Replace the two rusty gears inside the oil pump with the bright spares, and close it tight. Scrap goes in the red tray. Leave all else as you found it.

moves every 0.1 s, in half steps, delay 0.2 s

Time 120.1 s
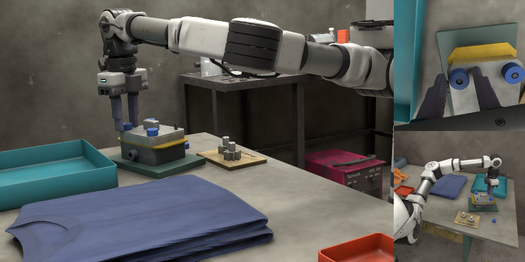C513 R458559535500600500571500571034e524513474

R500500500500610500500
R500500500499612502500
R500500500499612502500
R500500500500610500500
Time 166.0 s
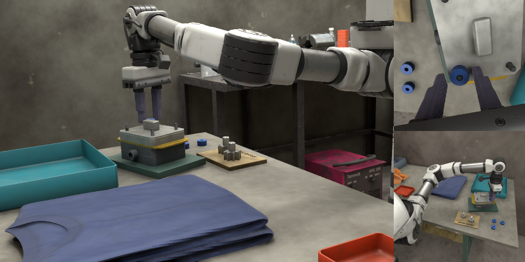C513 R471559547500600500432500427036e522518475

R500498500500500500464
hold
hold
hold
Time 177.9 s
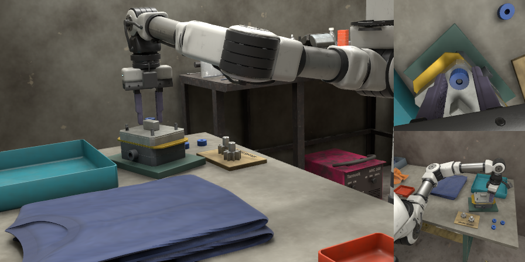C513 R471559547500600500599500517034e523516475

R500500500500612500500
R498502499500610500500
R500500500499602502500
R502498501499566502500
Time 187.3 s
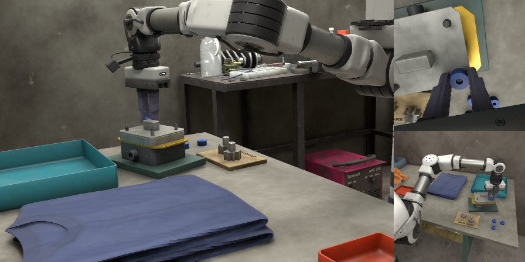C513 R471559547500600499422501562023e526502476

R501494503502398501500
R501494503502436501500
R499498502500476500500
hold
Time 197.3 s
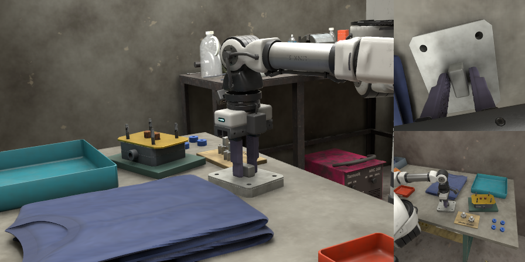C513 R521576490500600500579500562033e591521432

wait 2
R500478500
R499454502500500500540
R495428504500498500540
R485412512500498500540
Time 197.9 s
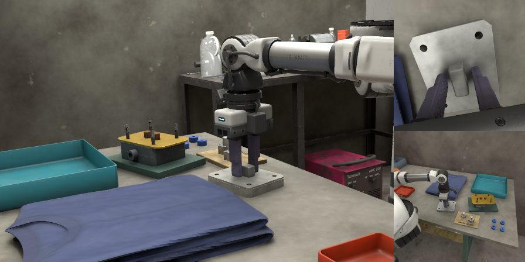C513 R521574490500600500579500562034e591520433

R465418532501496498540
R442440551501496498540
R426468564500496500540
R420488570500496500539
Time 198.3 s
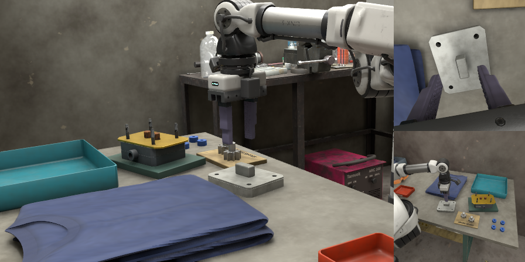C513 R518558493500600500577500563056e586511435

R418498573500496500500
R416500572500496500500
R416502572502496501500
R417502571502496501500
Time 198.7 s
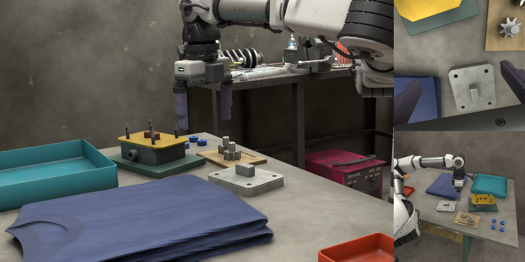C513 R501553508501600500575500566110e563504443

R417502571499496502500
R421500568499496502500
R434500555501496503500
R451502540
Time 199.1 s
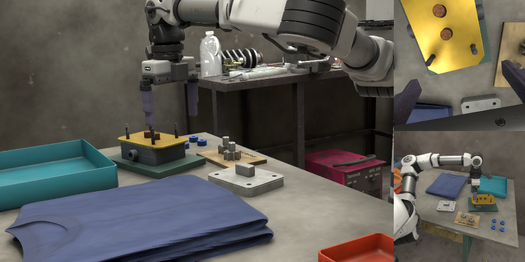C513 R483553523501600500573500568110e543502457

R473502521500498500500
R490502508
hold
hold
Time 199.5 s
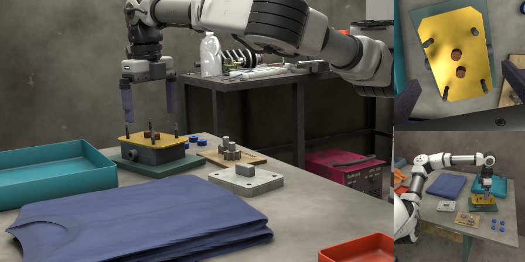C513 R473553533500600500572500569110e533502466

hold
hold
R501518498
R501538498
R500550500
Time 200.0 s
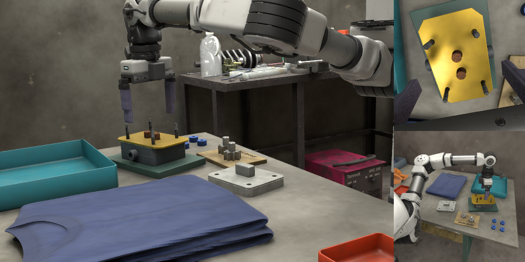C513 R473553533500600500572500570110e533502467

R500548500
R500538500
R501526498
R501514498
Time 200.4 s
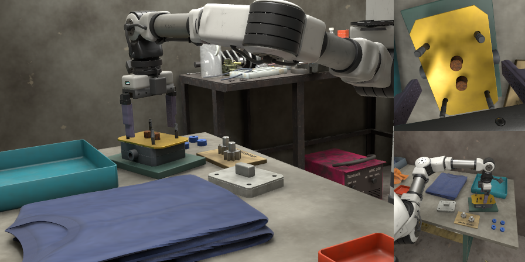C513 R473563533500600500572500570110e533506465

hold
hold
R500500500502500501460
R500500500502500501460
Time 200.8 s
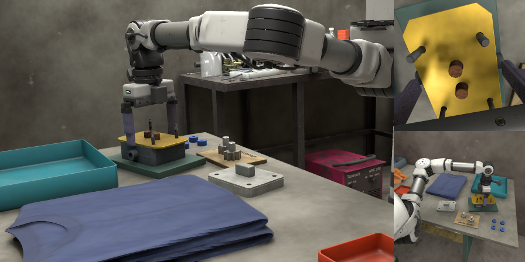C513 R473566533500600500572500570110e532508465

R500500500500500500460
hold
R499500502500502500460
R500500500500500500490
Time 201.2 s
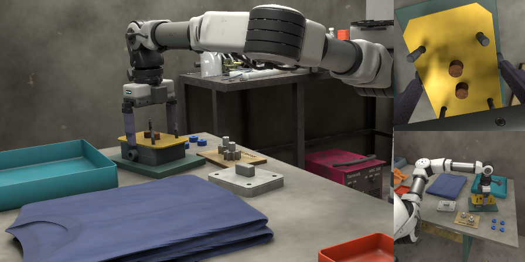C513 R473566533500600500572500570100e533508464

R500498500500500500490
R500492500500500500490
R500482500
R500466500
R500456500
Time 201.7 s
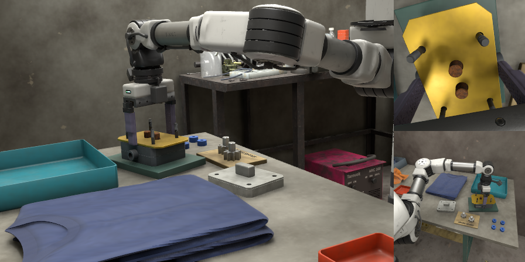C513 R473566533500600500572500569099e533508465

R500448500
R500450500
R500470500
R500488500
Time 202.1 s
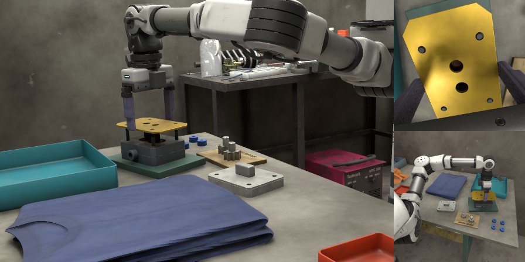C513 R473557533500600500572500569099e533504466

hold
hold
R519492481
R537490460500502500500
R556490438
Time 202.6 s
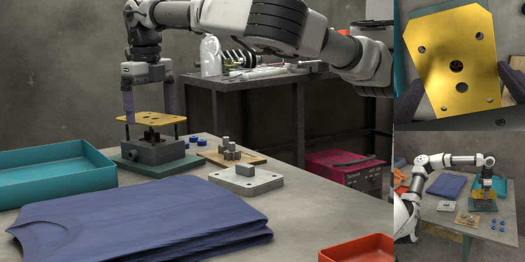C513 R473554533500600500572500569099e534503466

R567494424500502500500
R573496418500502500500
R576496418500502500500
R576498418498504499500
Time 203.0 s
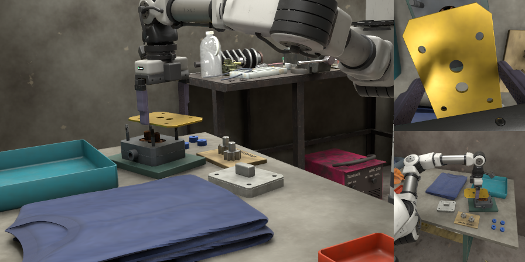C513 R483553521500600500573500568099e546502455

R574498417
R574498417e598526453
R574498417500502500500e604528459
R574498417
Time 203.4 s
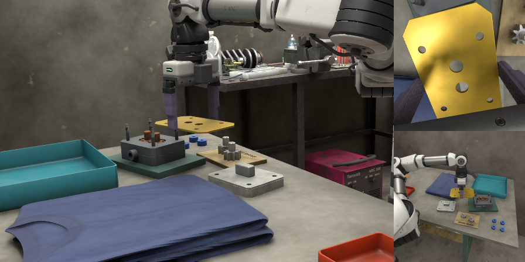C513 R499553503499600500574500567099e566504442

R577498416499502497500
R576498418499504497500e611518485
R574498417e619496499
R574496417500502500500e621496508
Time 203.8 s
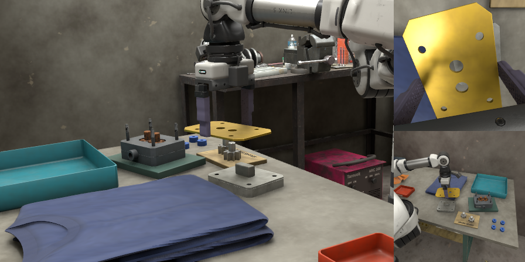C513 R515553485500600500575500566099e589510435

R574498417500502500500e615506513
R572508420e608498524
R569524425498502499500e597504526
R555552440498502499500e572528517
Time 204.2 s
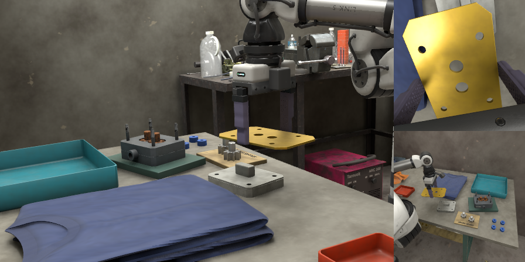C513 R531553467500600500577500564099e615511436

R536580459500502500500e548552507
R516592479500502500500e526552500
R506588494
R500568500500502500500
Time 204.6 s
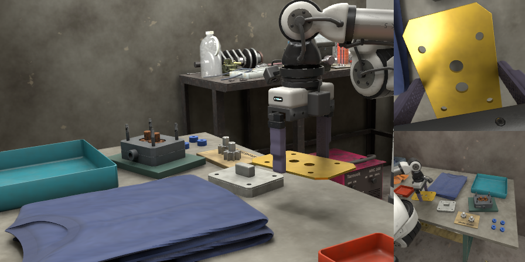C513 R543565454500600500578500563099e631517439

R499550502500502500510
R499526502
hold
R500502500
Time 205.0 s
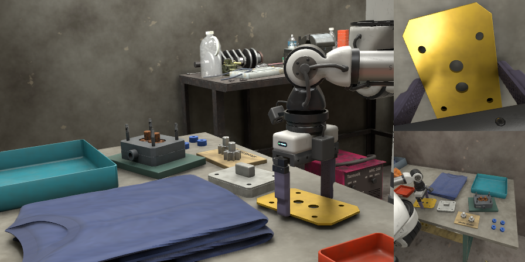C513 R543581453500600500579500562099e633525439

hold
hold
hold
hold
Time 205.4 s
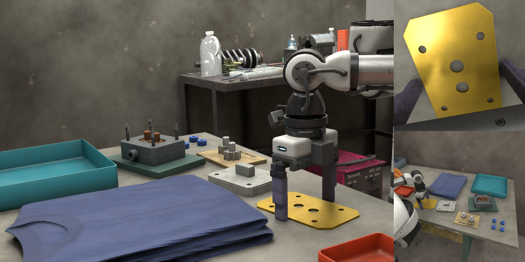C513 R543581453500600500579500562109e632525438

R500480500
R499456502500500500460
R499426502500498500460
R497404505500498500460
R482400522500498500500
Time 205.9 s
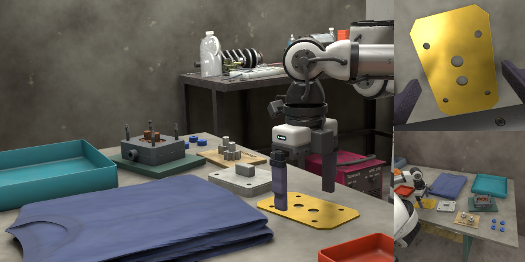C513 R543575453500600500579500562109e632522439

R464414541500498500500
R444444562500496500460
R431472575500496500460
R426490583500498500460
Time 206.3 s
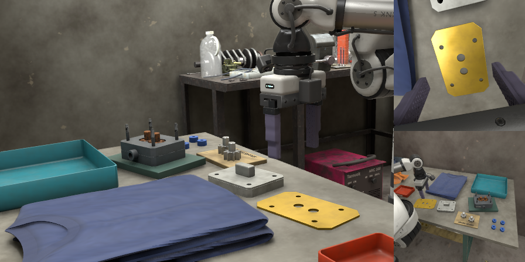C513 R538555459500600500577500563078e627511439

R425498585502498501472
R425502585502498501500
R424500582
R423500584500498500500e383492509
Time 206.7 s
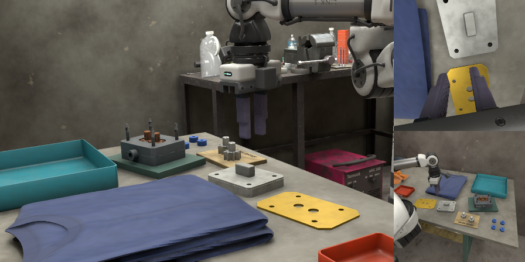C513 R522553477500600500576500565029e606503437

R425500585502496501500e378512513
R426502583e382506525
R426500583500498500500e392492536
R425498585499498502500
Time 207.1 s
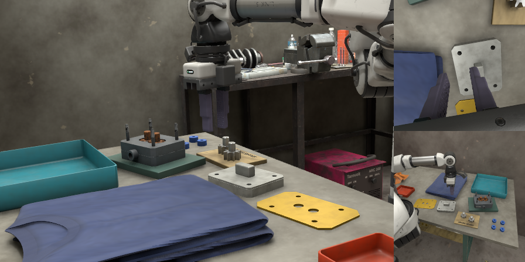C513 R506553495500600500575500566029e580501439

R424500582501498503500e395508547
R424500582502498501500e393528549
R426500583502496501500e401520558
R426500583
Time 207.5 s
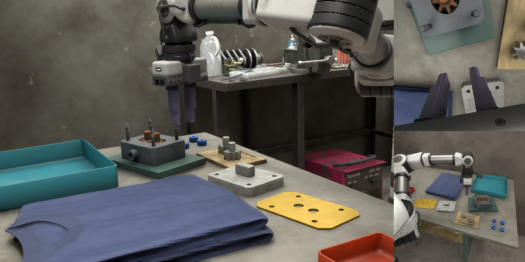C513 R490553513500600500574500568029e556500448

R429500578500498500500
R440504564
R456508548
R475506524501498503500
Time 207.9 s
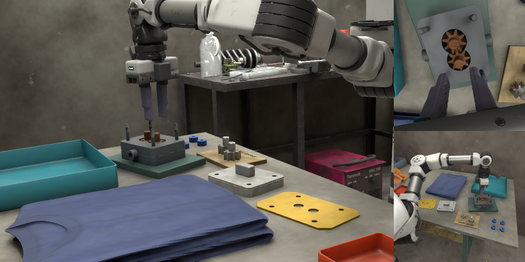C513 R474554531501600500572499569029e537503463

hold
hold
hold
R500524500
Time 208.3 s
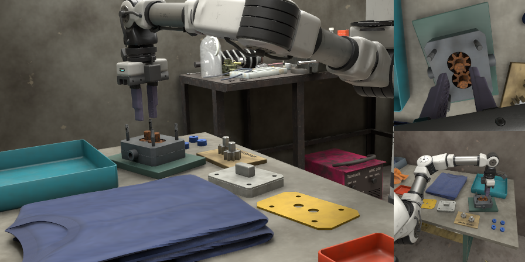C513 R470555536500600500572500570029e531503469

R501548498
R501556498
R500546500
R500526500
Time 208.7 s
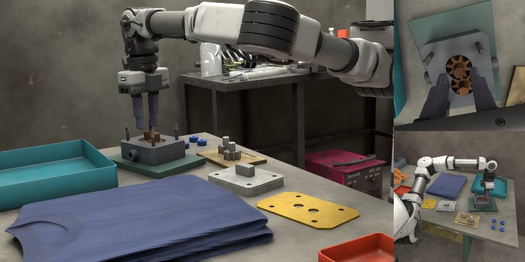C513 R470561535500600500572500570029e531506468

hold
R500500500
R500500500500500500471
hold
hold
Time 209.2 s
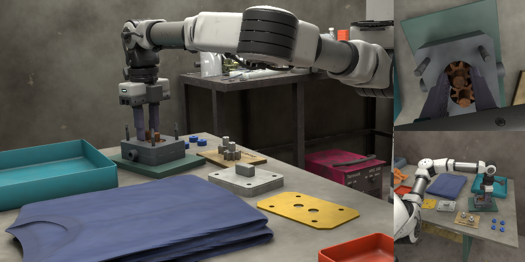C513 R470566535500600500572500570029e530508468

hold
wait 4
R500490500
R500480500
R500464500
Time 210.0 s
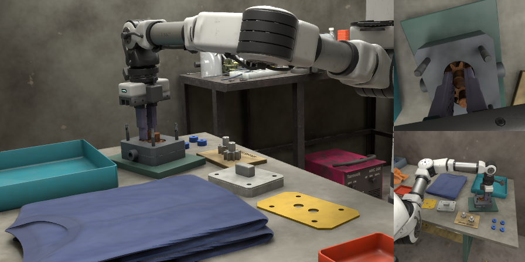C513 R470566535500600500572500570015e530508468

R500450500
R500430500
R505420496
R521432466
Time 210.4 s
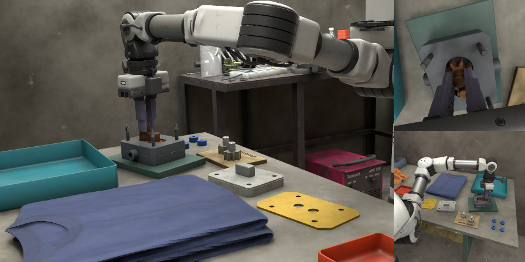C513 R470560535500600500572500570015e531506468

R540454433
R553476413
R557492406
R558500404
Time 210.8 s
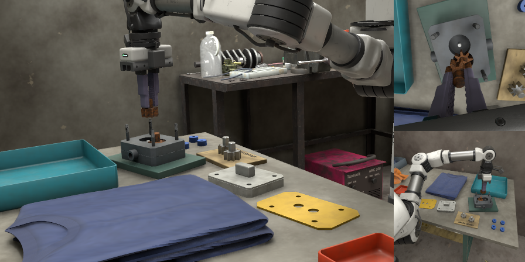C513 R474546528499600500572500570015e537499464

R558500404
R559500403
R559500403
R558500404
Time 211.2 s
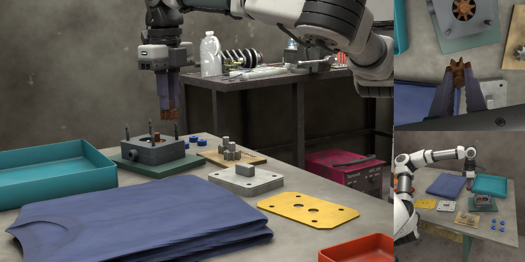C513 R486545508499600500572500570015e555500449

R558500404498500499500
R558500404
R558498404
R558498404e595504484
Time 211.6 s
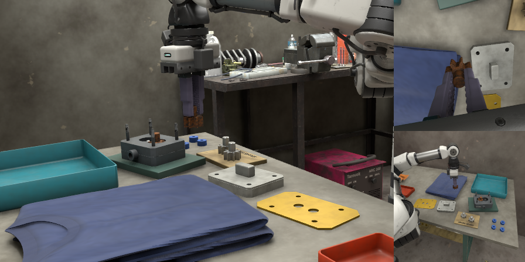C513 R499545487500600500572500570015e574504439

R559500403e596490494
R559500403e589498497
R558500404e579512498
R558500404e578500507
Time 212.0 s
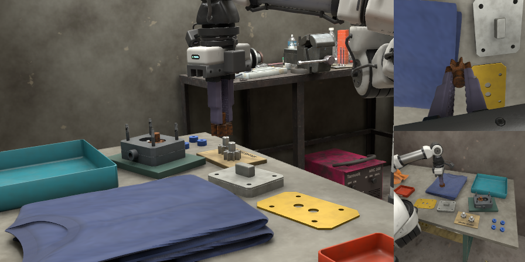C513 R512545466500600500572500570015e595505436

R558498404e576486515
R558498404e567494514
R557498403
R558500402
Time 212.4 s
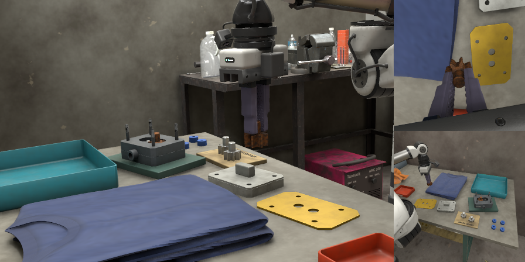C513 R524545445500600501572500570015e612505437

R558500404e545496514
R560500405e540480518
R558498404e532492513
R558498404e522504507
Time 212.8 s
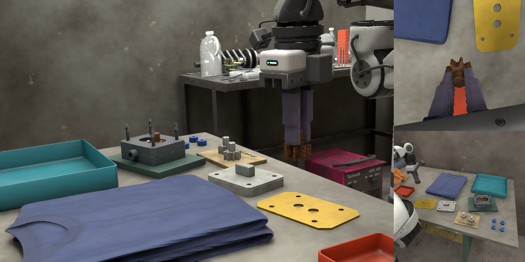C513 R537545424500600501572499570015e624507439

R558502404498500499500
R557510406
R554522411
R543552428
